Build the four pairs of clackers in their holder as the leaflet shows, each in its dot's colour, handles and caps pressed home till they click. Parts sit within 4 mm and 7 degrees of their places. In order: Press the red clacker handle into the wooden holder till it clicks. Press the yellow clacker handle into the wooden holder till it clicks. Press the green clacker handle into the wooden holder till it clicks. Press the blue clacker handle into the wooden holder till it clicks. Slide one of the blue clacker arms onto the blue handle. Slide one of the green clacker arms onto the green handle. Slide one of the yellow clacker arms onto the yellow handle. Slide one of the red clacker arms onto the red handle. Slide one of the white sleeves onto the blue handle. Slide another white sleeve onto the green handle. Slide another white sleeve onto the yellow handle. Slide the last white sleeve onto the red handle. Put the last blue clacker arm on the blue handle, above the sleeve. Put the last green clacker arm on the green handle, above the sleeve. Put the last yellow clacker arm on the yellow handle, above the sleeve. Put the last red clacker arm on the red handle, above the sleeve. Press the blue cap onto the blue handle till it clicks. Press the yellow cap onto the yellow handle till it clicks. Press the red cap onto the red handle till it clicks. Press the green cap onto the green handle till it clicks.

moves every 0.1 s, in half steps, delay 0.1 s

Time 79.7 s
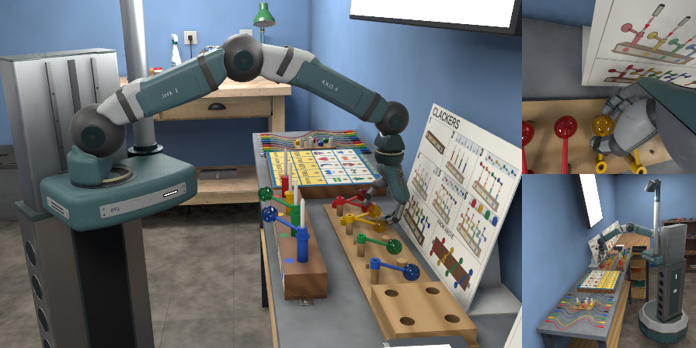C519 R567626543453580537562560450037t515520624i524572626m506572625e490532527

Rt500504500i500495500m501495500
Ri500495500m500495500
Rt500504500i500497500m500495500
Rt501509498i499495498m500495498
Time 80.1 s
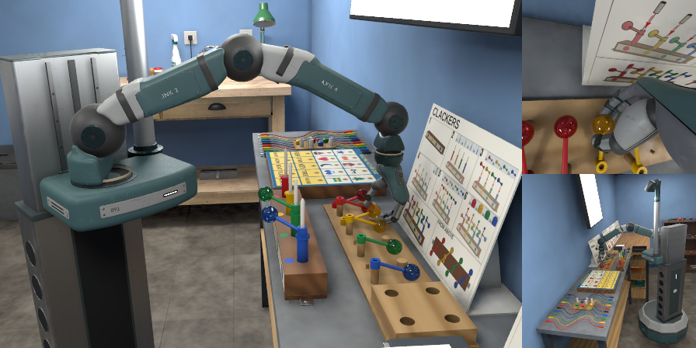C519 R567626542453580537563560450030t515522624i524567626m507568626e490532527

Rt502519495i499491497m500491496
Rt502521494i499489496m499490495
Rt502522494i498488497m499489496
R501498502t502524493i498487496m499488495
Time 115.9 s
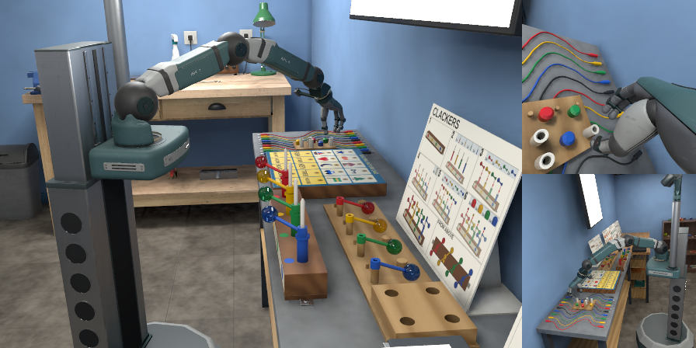C519 R563620719500600500578500563039t515519624i523574625m507573625e478538646

R500506500t500505500i500496500m500496500
R500516498
R500526498i500496500m500496500
R498530499t500504500i500496500m500496500
R498526500i500496500m500496500
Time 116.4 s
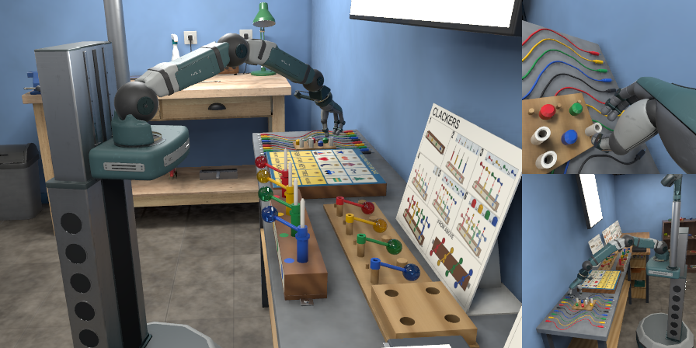C519 R563623719500600500578500563031t515524624i523570625m507570625e478539646

R500520500t500503500i500496500m500496500
Rt500503500i500496500m500496500
R500504498t500503500i500496500m500496500
Rt500503500i500496500m500496500
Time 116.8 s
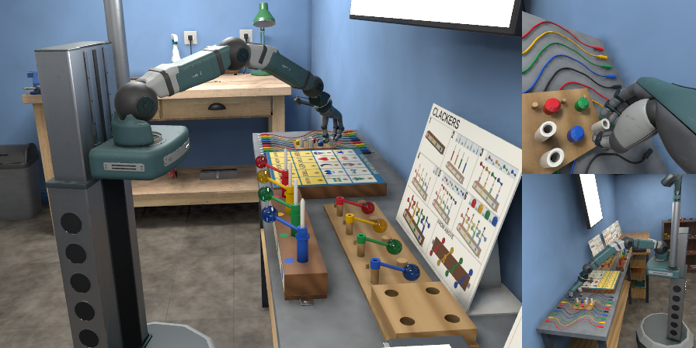C519 R563628719500600500578500563023t515527624i523565625m507565625e479542647

Rt500504500i500496500m500496500
Rt500504500i500496500m500496500
Rt500504500i500496500m500496500
Rt500504500i500495500m500496500
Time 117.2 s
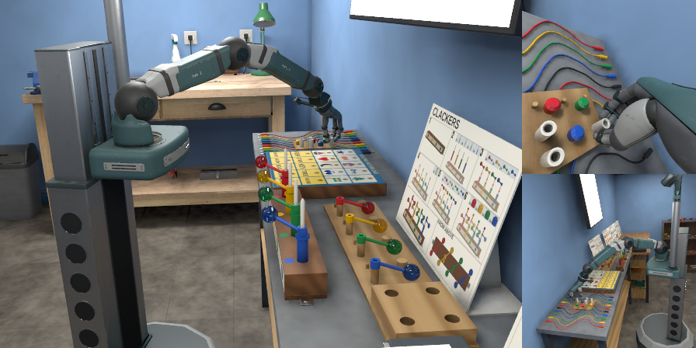C519 R563628719500600500578500563014t515531624i523561625m507560625e479542647

R500498500t500504500i500495500m500496500
R500486500t499500500i500499500m499500500
R500474500t500505498i500498499m499499499
R499464494t501511497i499496498m499497498
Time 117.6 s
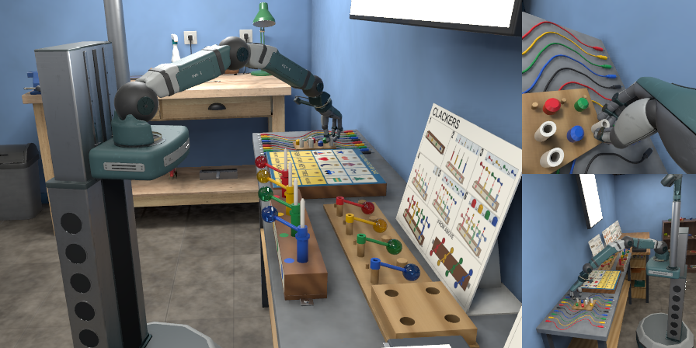C519 R563627719500600500578500563010t515532625i524557626m507557625e479541646

R498458484500502500500t502514496i499495498m500495498
R495454460500504500500t501511497i499495498m500495498
R488454433500506500500t501511497i499493498m500493498
R483456411500508500500t500510497
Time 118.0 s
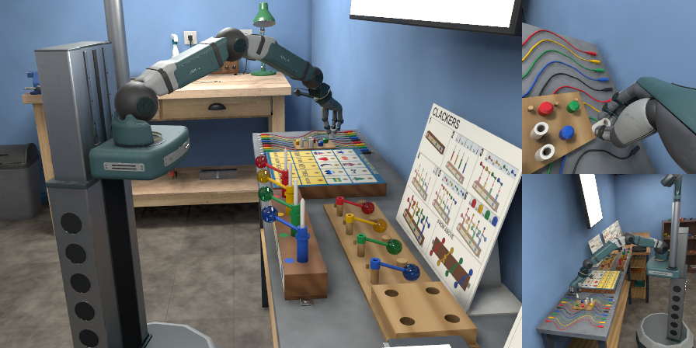C519 R562618715500600500578500562007t516536624i524558625m506557625e477533644

R481460402500510500500
R484466395500512500500m500494497
R483470391499512502500
R483472391499514502500
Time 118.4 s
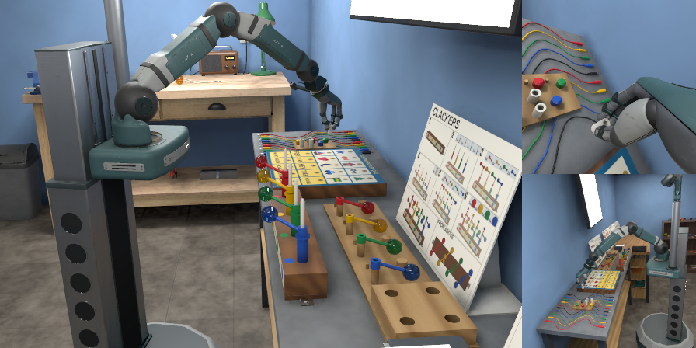C519 R558610695501600501583498556006t516535624i524557625m506556625e472515633

R483474391499514502500
R482476389498514500500
R482478389498516500500
R482480387499516502500
